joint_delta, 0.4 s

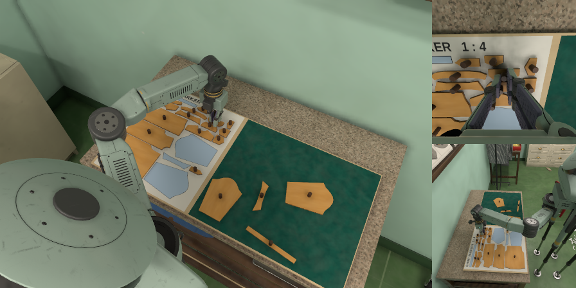R joints -67 107 95 88 73 86 -26, 745 210 39, 0 0 -100, 10 -100 0, 11. Torso joints 617. Base. Camera 136 -262 1042, 44 34 -84, 59 -81 -2

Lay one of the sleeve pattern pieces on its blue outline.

R500500500501500500500517 B500500500
